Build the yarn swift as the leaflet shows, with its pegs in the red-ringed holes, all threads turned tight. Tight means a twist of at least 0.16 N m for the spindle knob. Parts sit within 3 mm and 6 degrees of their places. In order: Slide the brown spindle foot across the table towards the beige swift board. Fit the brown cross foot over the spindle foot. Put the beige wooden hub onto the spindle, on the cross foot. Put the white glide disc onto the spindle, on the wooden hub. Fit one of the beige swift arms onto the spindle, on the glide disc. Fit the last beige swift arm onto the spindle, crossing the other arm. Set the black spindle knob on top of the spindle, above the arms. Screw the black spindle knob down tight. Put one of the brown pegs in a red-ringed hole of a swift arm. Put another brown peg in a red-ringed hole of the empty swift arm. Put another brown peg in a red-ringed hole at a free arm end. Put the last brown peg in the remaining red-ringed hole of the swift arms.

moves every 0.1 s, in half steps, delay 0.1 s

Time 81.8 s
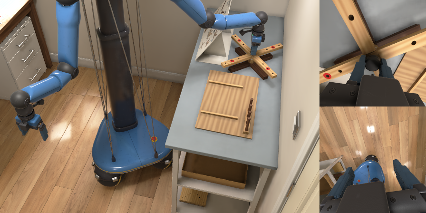C548 R357820499500600500405500530094e389784568 L635838664500600500476501403035e558767645

L497502499501596502500
L499502498501596502500
L497502499499596503500
L497502499500598500500
L497502499500598500500
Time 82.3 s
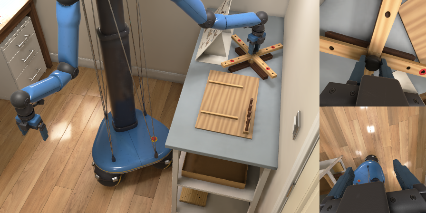C548 R358820499500600500405500530094e389784568 L635838664500600500409500458035e558767646

L497502499499596503500
L497502499501596502500
L496502497500596500500
L496502497499596503500
L496502497499594503500
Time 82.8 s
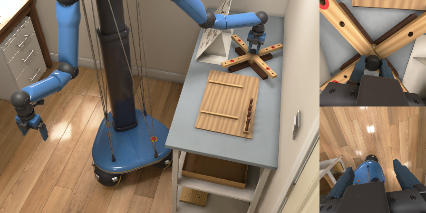C548 R358820499500600500405500530094e389784568 L636838664501600500412500548035e558768645

L496502500500580500500
L496502500501558502500
L495502498501532502500
hold
hold
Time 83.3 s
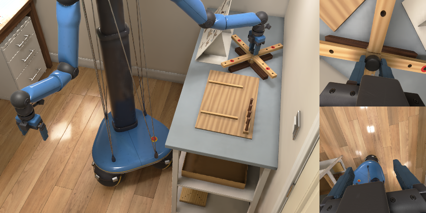C548 R358820499500600500405500530094e389784568 L636838664501600500458500591035e558768645

L500498500500500500500
hold
hold
hold
L500498500500500500510
L498498501500500500507
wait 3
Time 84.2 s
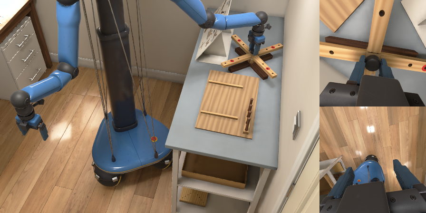C548 R358820499500600500405500530094e389784568 L636838664501600500459500591040e558768645

L500500500
L500500500500498500500
L499500498499478503500
L499502498499454503500
L499502498500428500500
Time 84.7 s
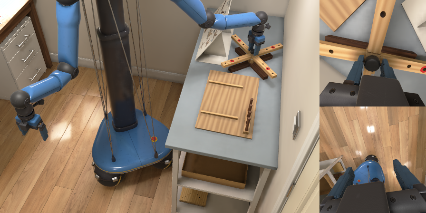C548 R357820499500600500405500530094e389784568 L635838664500600500453500588042e558767646

L497502499500406500500
L498500501500398500500
L500498500500396500500
L500500500500394500500
L500500500500394500500
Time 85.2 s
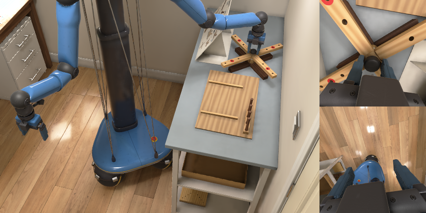C548 R357820499500600500405500530094e389784568 L635839664500600500402500521042e558768645

L500500500500394500500
L500498500501394502500
L500498500501394502500
L500500500500394500500
L498500501500396500500
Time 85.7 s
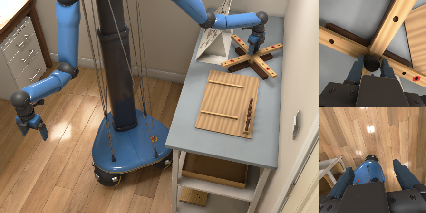C548 R358820499500600500405500530094e389784568 L635839664500600500432500427042e559767645

L500500500500396500500
L500500500500394500500
L500500500500394500500
L500500500500394500500
L500500500500394500500
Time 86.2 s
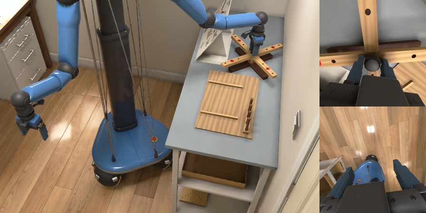C548 R358820499500600500405500530094e389784568 L635839664500600500526500403042e559767645

L500498500500396500500
L500498500500394500500
L500500500500394500500
L498500501500396500500
L500500500500394500500
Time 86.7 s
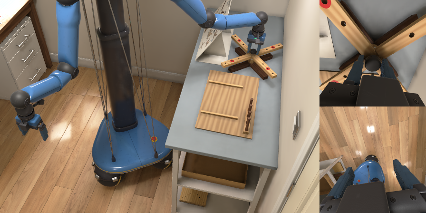C548 R358820499500600500405500530094e389784568 L635839664500600500596500472042e559767645

L500500500500394500500
L500498500502394499500
L500500500500394500500
L500500500500396500500
L501498502500396500500
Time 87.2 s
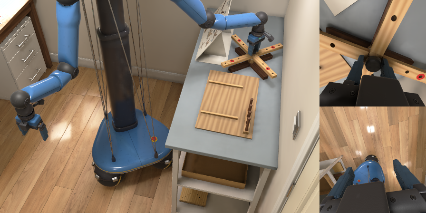C548 R358820499500600500405500530094e389784568 L635839664500600500574500567042e558767645

L500500500500410500500
L500500500500432500500
L500500500500462500500
L500498500500486500500
hold
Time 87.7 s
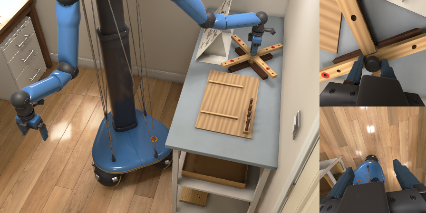C548 R358820499500600500405500530094e389784568 L635839664500600500511500599042e558767645

L500500500500500500460
L498500501500500500460
L500500500500500500460
L500500500500502500464
hold
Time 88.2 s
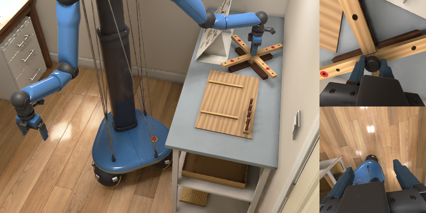C548 R358820499500600500405500530094e389784568 L635839664500600500509500600035e558767646

L500500500500520500500
L500500500500546500500
L500500500500572500500
L499500498500594500500
L499500498500602500500
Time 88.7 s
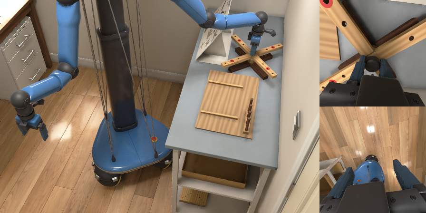C548 R358820499500600500405500530094e389784568 L635839664500600500542500591035e558767646

L499500498500606500500
L499500498500606500500
L499500498500606500500
L499500498500606500500
L498500496500606500500
